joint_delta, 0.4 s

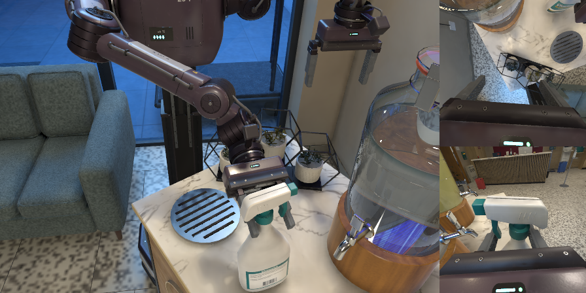R joints 95 -9 -113 59 -31 -44 139, 727 158 200, 93 16 -34, 17 -98 0, 55. L joints -18 142 24 98 -78 47 124, 463 346 333, 0 0 -100, 0 -100 0, 110. Torso joints 887. Camera 1090 26 680, -77 9 -63, 11 99 0

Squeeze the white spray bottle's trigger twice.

R500500501498499501499521 L497501500498501500500500
